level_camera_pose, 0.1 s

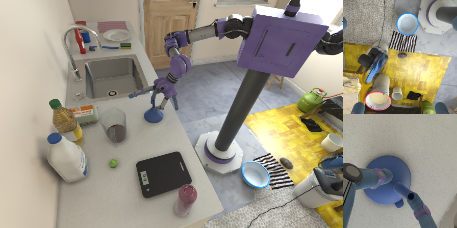R -47 677 699, -46 88 -13, -27 0 96, 40, tips 0 -30 179, 146 0 157, 0 30 179, -146 0 157. L 897 375 603, 0 100 0, -96 0 29, 195, tips 0 110 179, 110 0 179, 0 -110 179, -110 0 179. Camera 1677, 5 73 68, 100 -7 0
R488669425454588487473500596040t500500500i500500500m500500500r500500500 L724594401500600500404500529195t500500500i500500500m500500500r500500500

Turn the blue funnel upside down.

R488669425454588487473500596019t500512500i500500501m500488500r500500501
